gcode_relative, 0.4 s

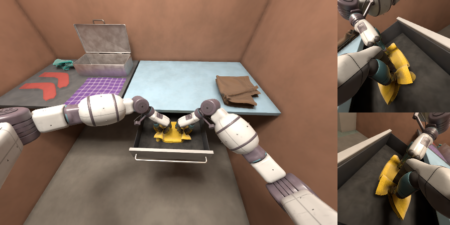R 609 -77 760, 1 1 -100, 0 100 1, 3, tips 20 48 152, 25 73 154, 5 71 154. L 610 63 759, 0 0 -100, 0 100 0, 0, tips 19 -49 152, 28 -71 155, 4 -70 154. Base. Head 3 49. Camera 208 4 1405, 66 3 -75, 5 -100 0

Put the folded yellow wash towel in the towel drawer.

T1 G91 G1 X-0.6 Y-0.5 Z-2.4 A0.0 B0.0 C0.0 S0.0
T2 G91 G1 X0.0 Y0.0 Z0.0 A0.0 B0.0 C0.0 S0.0
